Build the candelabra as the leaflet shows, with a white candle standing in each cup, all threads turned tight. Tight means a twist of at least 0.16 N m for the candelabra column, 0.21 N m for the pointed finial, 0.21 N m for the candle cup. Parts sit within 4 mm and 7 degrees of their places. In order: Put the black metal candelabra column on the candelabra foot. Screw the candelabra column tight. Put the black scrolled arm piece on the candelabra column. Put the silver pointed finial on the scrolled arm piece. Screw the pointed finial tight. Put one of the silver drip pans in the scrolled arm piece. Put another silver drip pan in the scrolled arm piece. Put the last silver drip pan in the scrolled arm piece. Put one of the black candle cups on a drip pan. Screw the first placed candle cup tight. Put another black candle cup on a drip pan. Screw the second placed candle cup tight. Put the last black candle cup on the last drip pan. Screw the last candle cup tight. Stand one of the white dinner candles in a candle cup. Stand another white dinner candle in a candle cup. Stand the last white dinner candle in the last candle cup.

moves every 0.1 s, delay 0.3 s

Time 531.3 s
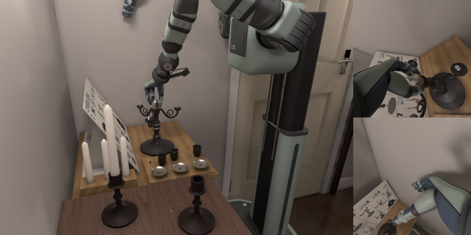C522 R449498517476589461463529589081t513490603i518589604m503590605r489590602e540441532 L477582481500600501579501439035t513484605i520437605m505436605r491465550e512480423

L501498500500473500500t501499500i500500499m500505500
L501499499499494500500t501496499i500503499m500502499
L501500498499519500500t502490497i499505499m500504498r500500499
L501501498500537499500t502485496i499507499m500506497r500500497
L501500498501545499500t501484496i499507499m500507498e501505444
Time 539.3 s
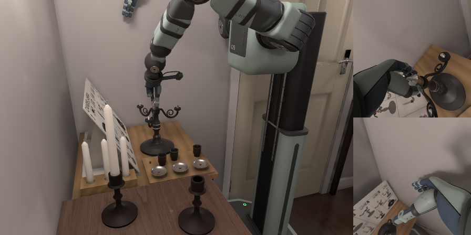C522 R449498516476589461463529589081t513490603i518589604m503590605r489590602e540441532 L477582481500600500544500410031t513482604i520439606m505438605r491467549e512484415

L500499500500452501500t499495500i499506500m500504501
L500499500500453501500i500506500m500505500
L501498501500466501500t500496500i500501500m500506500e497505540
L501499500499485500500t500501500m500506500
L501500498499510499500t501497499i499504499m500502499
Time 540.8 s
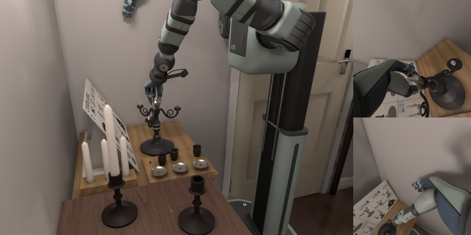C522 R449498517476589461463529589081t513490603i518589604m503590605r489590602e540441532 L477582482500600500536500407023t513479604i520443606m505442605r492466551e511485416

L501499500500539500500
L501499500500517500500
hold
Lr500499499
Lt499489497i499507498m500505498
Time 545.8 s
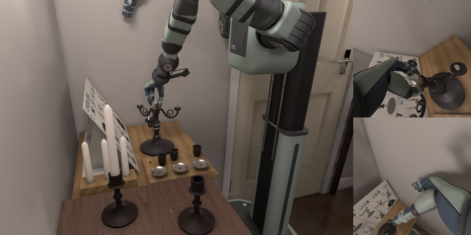C522 R449498517476589461463529589081t513490603i518589604m503590605r489590602e540441532 L477583481500600500579500439032t513483604i520439605m506438606r492465547e511482422

L501499500500473501500t500496500i500499500m500501499
L501499499499490500500t501492498i499503499m499505498
Lt502479493i498509497m499511495r500499498
L501500499500500500500t504469487i498516495m499517493r500500497
Lt504469487i498517495m500517493
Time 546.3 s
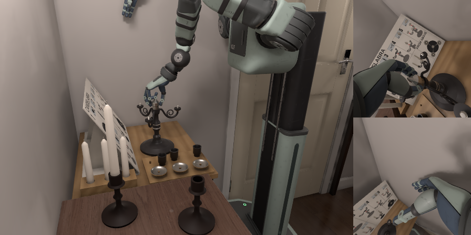C522 R449498517476589461463529589081t513490603i518589604m503590605r489590602e540441532 L477583482499600501600501499026t512480605i520442605m506441606r492466555e511481440

L501499499t504469486m500518493r500500498
L501499499500502500500t503473489i498514496m500515494r500500498
L501499499500508500500t502478492i498511497m499513495r500500498
L501499499500515500500r500500498
L501499499500519500500r500500498e499501473
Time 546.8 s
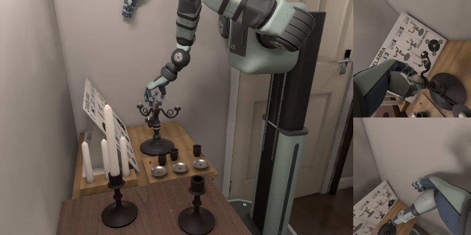C522 R449498517476589461463529589081t513490603i518589604m503590605r489590602e540441532 L477583482500600500600500500022t513477604i520443605m506443605r492466552e511481441

L501499499500520500500
L501499499500519500500t500477492r500499498
L501499499500519500500
L501499500500519500500t500474490i499514496m500513495
L501499499501520500500t500471488i498515495m500515494r500499499
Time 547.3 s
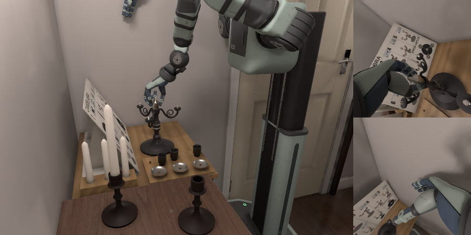C522 R449498517476589461463529589081t513490603i518589604m503590605r489590602e540441532 L477583482500600500596500472022t515478604i520443605m505443605r492466549e511481429

L501499499501520500500t501468486i498516495m500517493
L501499499500519500500t500475491i498512497m500513495
L501499500500519500500t501474490i498513496r500499500
L501499500500520500500t501471488i498515495m499515493
L501499499500520500500t501473489i498513495m499514494
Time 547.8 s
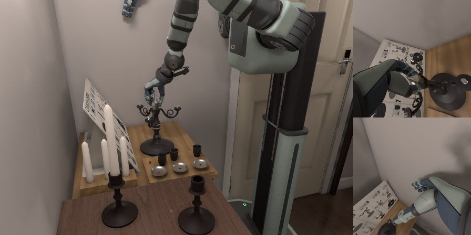C522 R449498517476589461463529589081t513490603i518589604m503590605r489590602e540441532 L477583482500600501581501441022t514478604i520443605m505443605r492464547e512482419

L501499499500519500500t500477492i498511497m500512495
L501499500500519500500
L501499500500519500500t500474490i498513496m500514495
L501499500500519500500t500476491i499512496m500513495
L501499500500519500500t500477492i499511497m500512496
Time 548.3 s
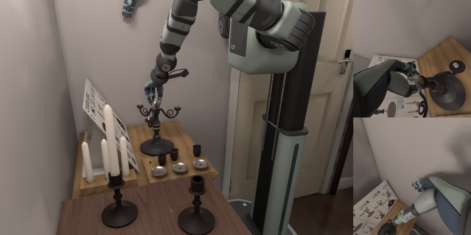C522 R449498517476589461463529589081t513490603i518589604m503590605r489590602e540441532 L477583482500600501556500417022t513478604i520443605m505443605r492464547e512484415

L501499500500519501500m500512495
L501499500500519501500
L501499500500519500500
L501499500500519500500
L501499500500518500500
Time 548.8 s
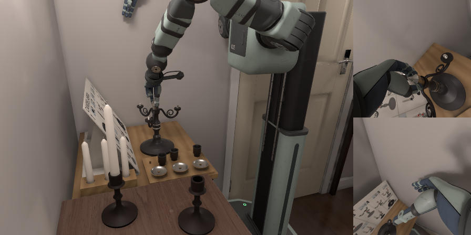C522 R449498517476589461463529589081t513490603i518589604m503590605r489590602e540441532 L477583481499600500525501403022t513478604i521443605m506443605r492464547e511485415

L501499500500518500500t499474490i498513496m499514495
L502499500500513500500t499471488i498515495m499515494
L502499500500509500500t499468485i497517494m499516493
L502499500500500500500
hold
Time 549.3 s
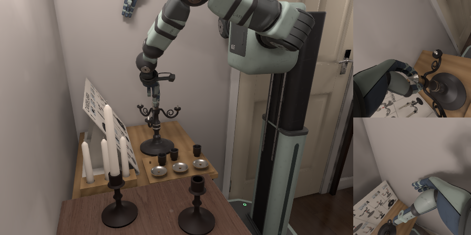C522 R449498517476589461463529589081t513490603i518589604m503590605r489590602e540441532 L477583482500600500495500400022t515478604i520443605m505443605r492464547e510487418

L501499500
hold
hold
hold
L501499500500502500500t499466483i498518493m501517492
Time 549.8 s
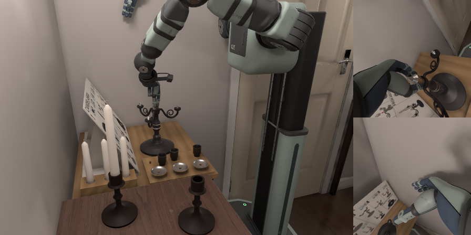C522 R449498517476589461463529589081t513490603i518589604m503590605r489590602e540441532 L477583482500600501491501400021t514477604i519443605m504444605r492464547e510487419

L501499500500504500500i498519493
L501499500500507500500
L501499500500509501500
L501499500500510501500
L501499500500510500500
L501499500500508500500
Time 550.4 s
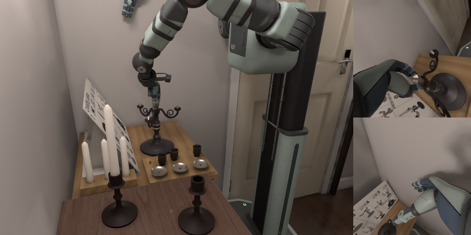C522 R449498517476589461463529589081t513490603i518589604m503590605r489590602e540441532 L477583482499600501483501402021t515477604i519443605m504444605r492464547e509487420

L502499500500505500500
L502499500500504500500t496466483
L501499500500504500500
L501499500500504500500
L501499500500499500500
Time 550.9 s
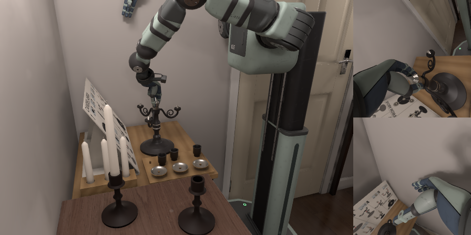C522 R449498517476589461463529589081t513490603i518589604m503590605r489590602e540441532 L477583482499600501471501404021t516477604i519443605m505444605r492464547e509488423

hold
hold
Lt495466483
hold
hold
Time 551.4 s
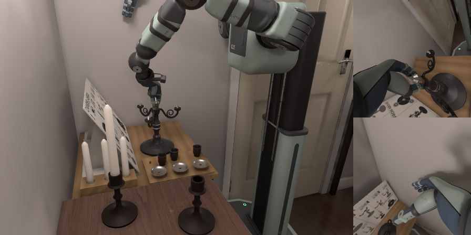C522 R449498517476589461463529589081t513490603i518589604m503590605r489590602e540441532 L477583482500600501472501404021t515477604i519443605m505444605r492464547e508488423

L502499500500503500500
L502499500500505500500
L502499500500508500500t494466483
L502499500500509500500
L502499500500507500500
L501499500500499500500
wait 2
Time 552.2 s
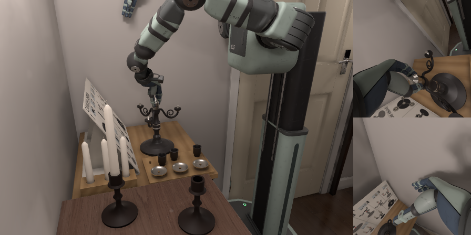C522 R449498517476589461463529589081t513490603i518589604m503590605r489590602e540441532 L477583482500600501462501407021t514477604i519443605m505444605r492464547e508489425

L501499500
Lt494466483
Lt497471488i499516495m500515494
L501499500500497500500t496487496i500507498m500507498
L501499500500491500500t500501500i499500500m500501500
L501499500500492500500i499499500m500499500
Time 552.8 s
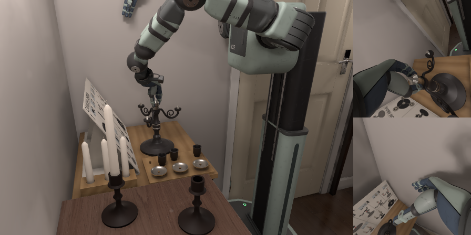C522 R449498517476589461463529589081t513490603i518589604m503590605r489590602e540441532 L477583482500600501465501406022t513477604i519443605m505443605r492464547e508489424

hold
Lt500499500i500499500m500499500
L501500500500500500500t500501500i500498500m500498500
L502500500t500506500i500494500m500494500r500501502
Lt499510500i501490500m501491500r500501504
Li501493500m501493499r500501504
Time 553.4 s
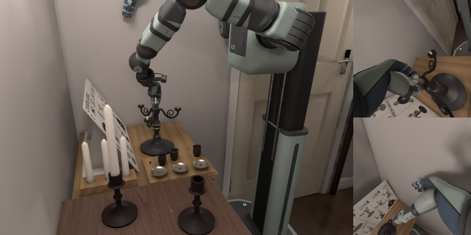C522 R449498517476589461463529589081t513490603i518589604m503590605r489590602e540441532 L477583482500600501474501404027t514480604i519440605m504441606r492464547e509488422

Lt499504500i501497500r500501505
Li500501500r500501504
Li500501500r500501503
L501492500r500501502
L501481500
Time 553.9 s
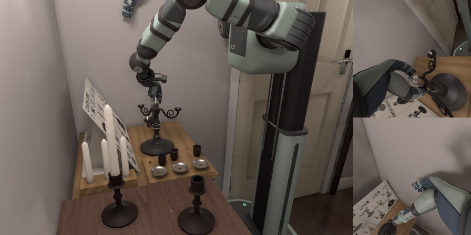C522 R449498517476589461463529589081t513490603i518589604m503590605r489590602e540441532 L477583482500600501474501404045t512489604i520432605m505433605r492466553e509488422

L501475500
L501475500
L501483500
L501492500
hold
